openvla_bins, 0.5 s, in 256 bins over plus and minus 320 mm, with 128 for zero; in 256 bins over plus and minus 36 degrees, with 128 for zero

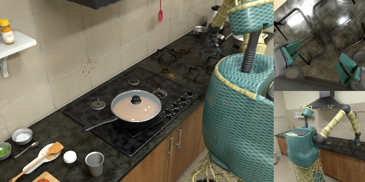R 548 -262 2109, 1 81 59, -100 1 0, 112. Base. Camera 1098, -1 -81 -58

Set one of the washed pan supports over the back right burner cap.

161 123 133 128 120 122 255 128 128 128
